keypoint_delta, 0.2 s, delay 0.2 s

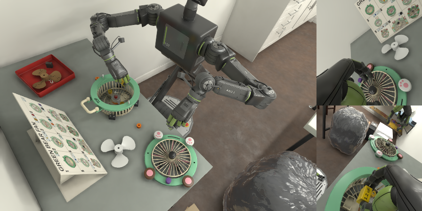R -91 820 776, 10 99 12, 69 1 -73, 29, tips 15 24 124, 24 67 126, 6 67 126, -10 43 56, -22 42 51. L 169 764 501, 0 100 0, 69 0 73, 52, tips 15 -13 124, 24 -80 125, 6 -80 125, -10 -41 66, -22 -39 60. Base. Camera 962, 9 79 60, 99 -12 0

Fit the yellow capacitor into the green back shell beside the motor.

R504517498510501490490500511t502520494i499489497m500491496r500499500l501499501 L500500500497500497503500504t500499500i501500500m500500500r500500500l500500500 B500500500
